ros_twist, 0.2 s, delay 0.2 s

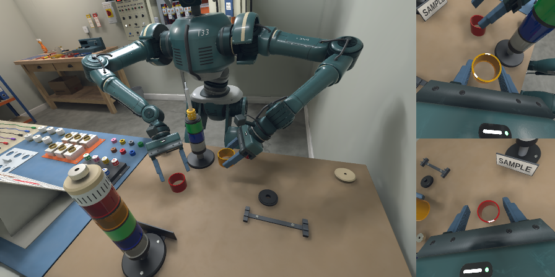R 533 84 65, 52 53 -67, 70 -71 -2, 74. L 434 230 78, 26 -69 -67, -94 -35 -1, 55. Base. Camera 856 391 500, -71 -37 -60, -37 92 -13

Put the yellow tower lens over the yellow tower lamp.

right_twist: {linear: {x: 0.000, y: 0.000, z: 0.000}, angular: {x: 0.00, y: 0.00, z: 0.00}}
right_gripper: {position: 0.074}
left_twist: {linear: {x: -0.047, y: -0.059, z: 0.220}, angular: {x: 0.00, y: 0.00, z: 0.00}}
left_gripper: {position: 0.053}
cmd_vel: {linear: {x: 0.000, y: 0.000}, angular: {z: 0.00}}
